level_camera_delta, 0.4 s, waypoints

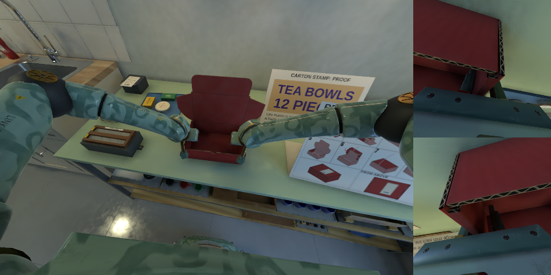R 160 513 375, 7 87 48, -99 1 13, 30. L -82 512 403, 9 86 50, -99 3 13, 30. Base. Head 6 52. Camera 540, 0 78 62, 100 0 0

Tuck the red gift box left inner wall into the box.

R499463494502500500500 L500462494500499500500 B500500499 E499500
